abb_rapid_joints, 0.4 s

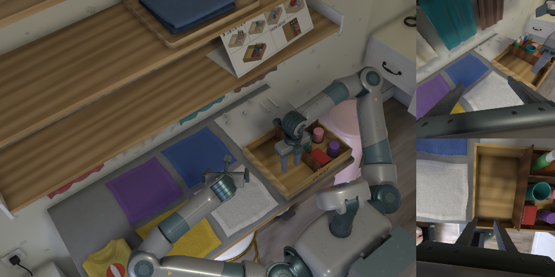R joints 124 35 -92 127 -57 88 -83, 403 -120 138, -1 0 -100, -11 -99 0, 48. L joints 112 53 -68 137 -87 76 -127, 486 122 230, 55 -46 -70, -64 -77 0, 128. Torso joints 548. Base. Camera -292 641 1588, 54 -32 -78, -59 -80 -8
T_ROB_R: MoveAbsJ [123.8,35.0,-91.6,126.9,-57.1,87.7,-82.6], vmax, fine, tool0;
T_ROB_R: g_MoveTo 47.6;
T_ROB_L: MoveAbsJ [112.2,52.6,-68.4,137.3,-87.2,76.0,-127.0], vmax, fine, tool0;
T_ROB_L: g_MoveTo 128.0;
Set_torso [548.3];
Set_base [0.0,0.0,0.0];

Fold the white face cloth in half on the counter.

T_ROB_R: MoveAbsJ [123.8,35.1,-91.6,127.0,-57.1,87.7,-82.6], vmax, fine, tool0;
T_ROB_L: MoveAbsJ [113.4,48.8,-68.7,138.4,-88.7,77.2,-121.4], vmax, fine, tool0;
Set_base [4.2,23.8,-0.6];
